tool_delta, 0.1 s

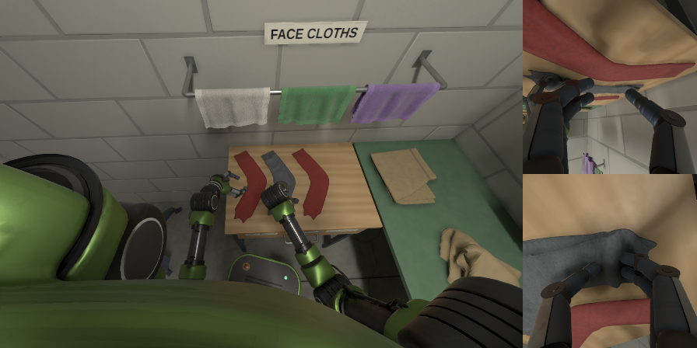R 76 818 318, 0 100 0, -43 0 -90, 29, tips 0 -23 145, 12 22 146, -12 23 146. L -98 754 385, 57 72 39, -44 -13 89, 44, tips 0 31 145, 12 -30 146, -12 -30 146. Base. Head 14 60. Camera 1638, 0 87 50, 100 0 0

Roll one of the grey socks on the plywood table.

R500497502500500500492t500505500i500495500m500496500 L500500500500500500501t500501500i500500501m500500500 B500500500
